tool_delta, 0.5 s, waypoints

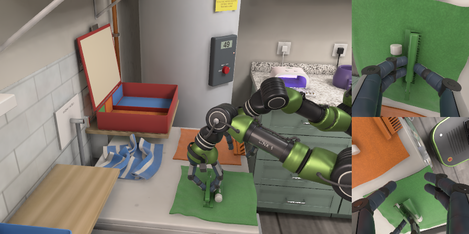R 225 538 901, -5 100 3, 84 5 -54, 49, tips 0 -33 145, 12 32 146, -12 32 147. L 104 588 766, 19 98 -3, -97 19 15, 10, tips 0 14 144, 12 -13 146, -12 -13 146. Base. Camera 628, 0 42 91, 100 -1 0

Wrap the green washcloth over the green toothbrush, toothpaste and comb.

R500500500t500500500i500499500m500499500 L500502507500500500490t500494498i500505498m500506498 B500500500
